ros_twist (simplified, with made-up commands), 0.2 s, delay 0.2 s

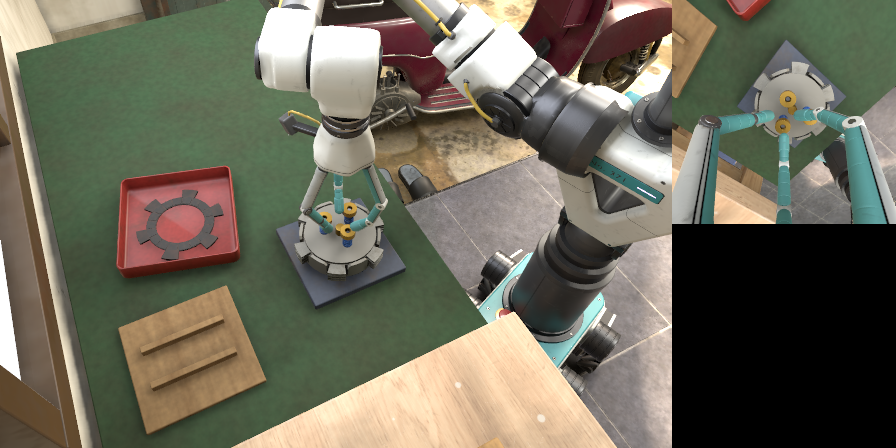R 450 -285 120, 0 0 -100, -98 17 0, 32, tips 0 -22 200, 19 11 200, -19 11 199. Camera 817 47 787, -43 -40 -81, -70 72 2

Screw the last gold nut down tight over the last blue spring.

twist: {linear: {x: 0.000, y: 0.000, z: 0.000}, angular: {x: 0.00, y: 0.00, z: 0.00}}
gripper: {position: 0.032}
thumb: {thumb_x: 0.000, thumb_y: 0.000, thumb_z: 0.000}
index: {index_x: 0.000, index_y: 0.000, index_z: 0.000}
middle: {middle_x: 0.000, middle_y: 0.000, middle_z: 0.000}
